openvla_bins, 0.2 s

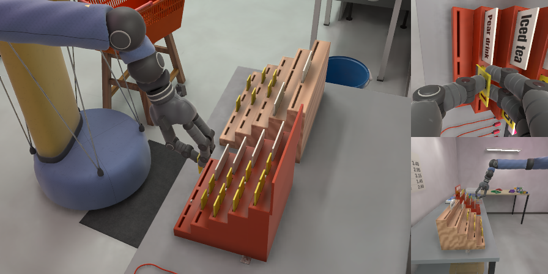R -23 44 1261, 40 75 53, 85 -8 -53, 0, tips 0 -2 173, 15 17 180, -15 18 180. Base. Camera 1054, -4 -72 -69

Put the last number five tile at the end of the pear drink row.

118 151 100 128 129 127 0 128 128 128 128 128 128 128 128 128 128 128 128
